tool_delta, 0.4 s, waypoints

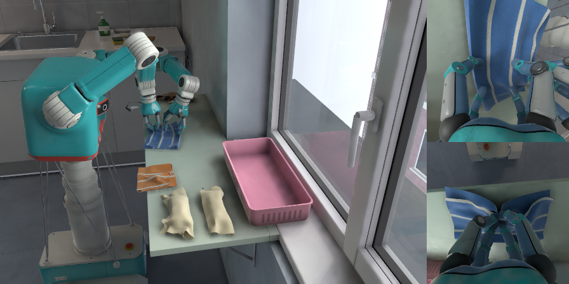R -259 724 1499, 9 100 0, 63 -5 77, 0, tips 0 -6 124, 10 0 124, 0 6 125, -5 0 123. L -186 731 1512, -38 92 -4, -58 -27 -77, 64, tips 0 39 123, 38 0 123, 0 -38 123, -38 0 123. Base. Camera 768, 0 47 88, 100 1 0

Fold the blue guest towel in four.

R500500500t500525482i467500474m500467471r531500475 L504496516500500500501t500500500i500500500m500500500r500500500 B500500500
